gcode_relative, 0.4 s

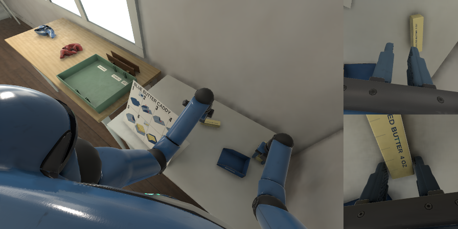R 562 -287 19, 0 0 -100, -32 -95 0, 44. L 577 71 180, 25 -7 -97, 96 -8 25, 25. Base. Camera 96 31 861, 52 24 -82, 43 -90 0

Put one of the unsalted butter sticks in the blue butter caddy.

T1 G91 G1 X0.0 Y0.0 Z0.0 A0.0 B0.0 C0.0 S22.2
